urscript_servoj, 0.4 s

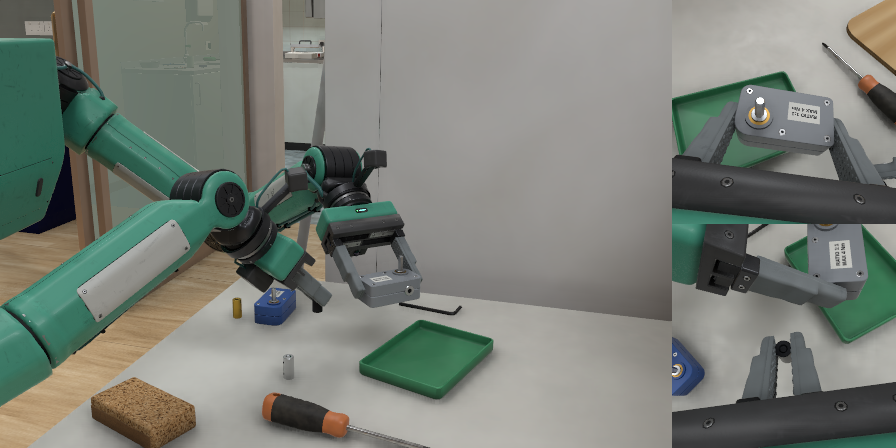R joints 51 39 -52 114 -128 68 17, 630 -97 895, 52 48 -71, 68 -73 1, 13. L joints 50 9 -41 86 -131 64 -9, 721 -78 908, 46 -67 -58, -83 -56 0, 77. Torso joints 556. Camera 778 -948 1242, -14 95 -28, 99 14 0
servoj([0.8857, 0.6786, -0.9006, 1.9827, -2.2300, 1.1781, 0.3017]) # right
rq_move(226) # right
servoj([0.8735, 0.1509, -0.7238, 1.5092, -2.2847, 1.1180, -0.1563]) # left
rq_move(76) # left
set_torso([0.556])

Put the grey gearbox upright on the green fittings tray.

servoj([0.9130, 0.7070, -0.8756, 1.9718, -2.1610, 1.1781, 0.2503]) # right
rq_move(255) # right
servoj([0.8730, 0.1515, -0.7232, 1.5111, -2.2846, 1.1172, -0.1560]) # left
rq_move(99) # left
